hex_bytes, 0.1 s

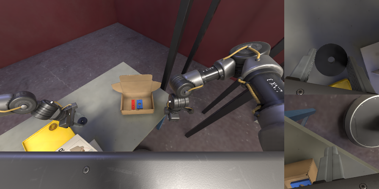R 168 623 250, 1 100 1, 1 1 -100, 0. L -377 637 231, 33 94 9, 24 0 -97, 54. Base. Head 0 56. Camera 764, 0 83 56, 100 0 0

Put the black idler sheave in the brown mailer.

800800800800800800FF19227EF86B7F0809819985800800800800800
